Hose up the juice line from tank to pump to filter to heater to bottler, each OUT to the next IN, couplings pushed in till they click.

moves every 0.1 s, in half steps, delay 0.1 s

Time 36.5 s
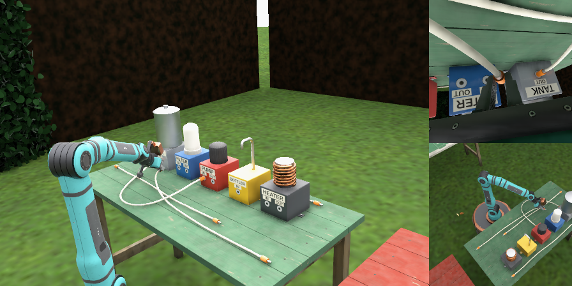C519 R419702726533567567411500545016

R553520538501554497500
R548518535502546499500
R539514530502536499500
R530510521
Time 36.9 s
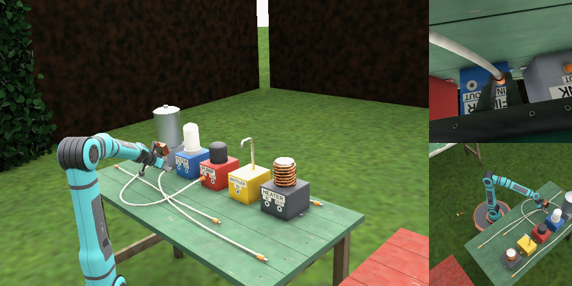C519 R427706732551566555426500567016

R521508516
hold
hold
hold
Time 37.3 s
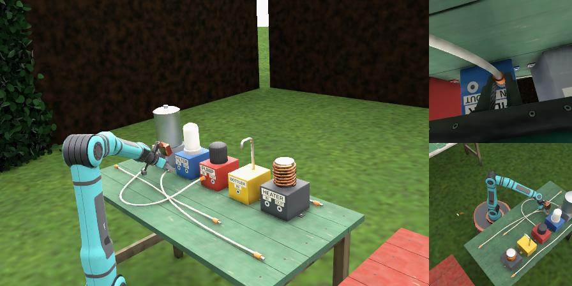C519 R431707735556566550433500574016

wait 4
R501496496
hold
hold
hold
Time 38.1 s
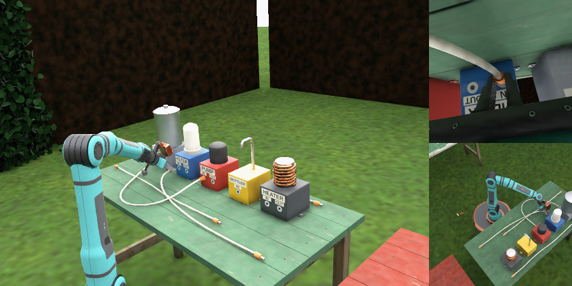C519 R431708735556566550433500574016

hold
R512500505
R520500513
R526502519
R527500521
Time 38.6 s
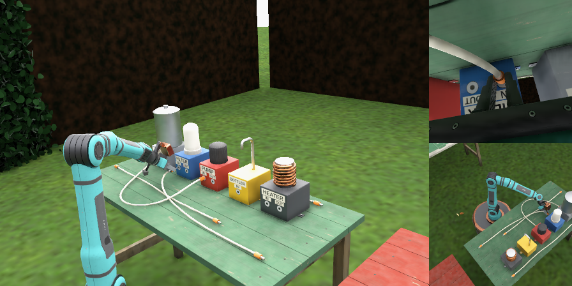C519 R433708736556566550433500574016

R525496520
R525496520
R525498520
R528498523
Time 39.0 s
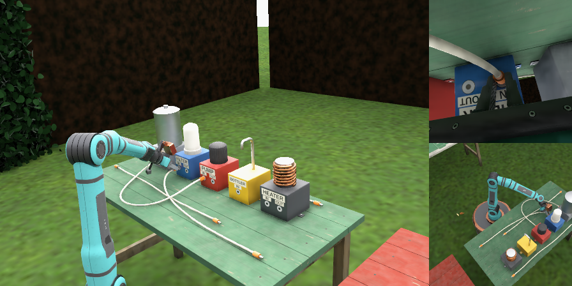C519 R436708739556566550433500574016

R527498521
R527498524
hold
hold
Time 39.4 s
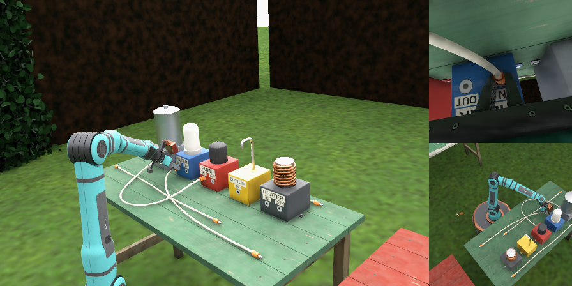C519 R438708740555568549433501574016

R513498509
R506498503
R500498497
R497498494
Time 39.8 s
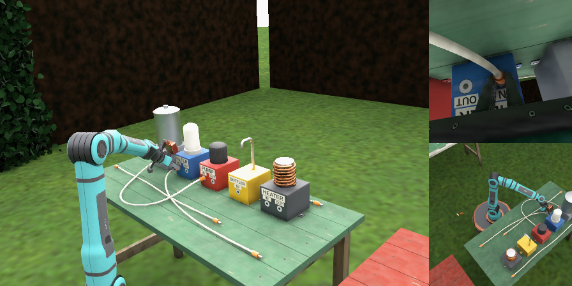C519 R438708740555568549433500574016

R497498494
hold
hold
R500496497500500500500
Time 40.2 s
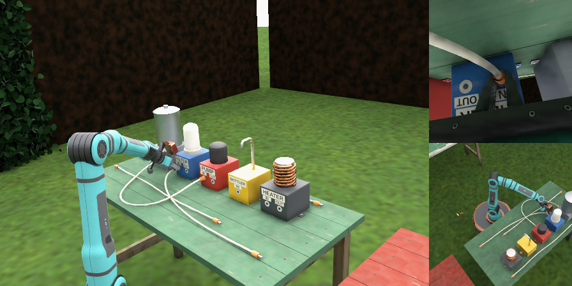C519 R438708740556566550433500574016

hold
hold
hold
R500496497
hold
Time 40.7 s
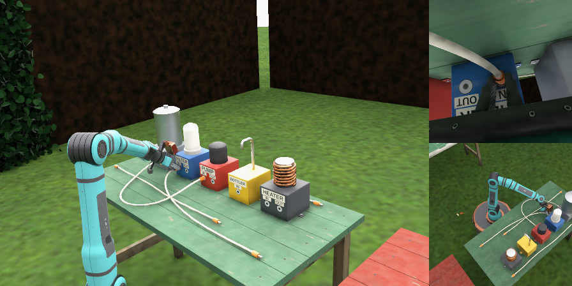C519 R438708740556566550433500574016

hold
hold
R500496497500500500524
hold
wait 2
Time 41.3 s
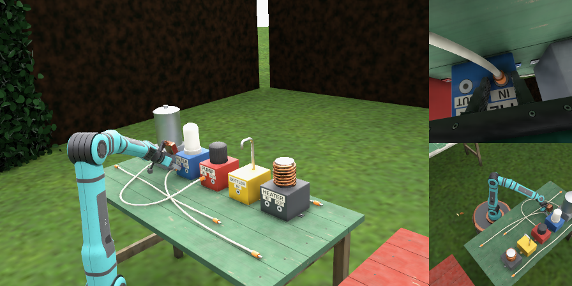C519 R437708740556566550433500574040

R500498497
R498490487
R494476471
R500464443500504500500
R512456413500512500500
R530458387500520500500
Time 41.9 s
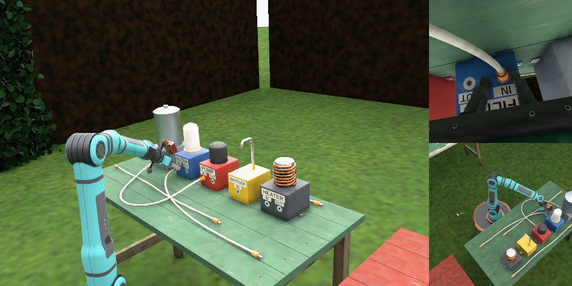C519 R437706737556566550433500574040

R546462367500530500500
R558466356500536500500
R564472350500540500500
R567476349500540500500
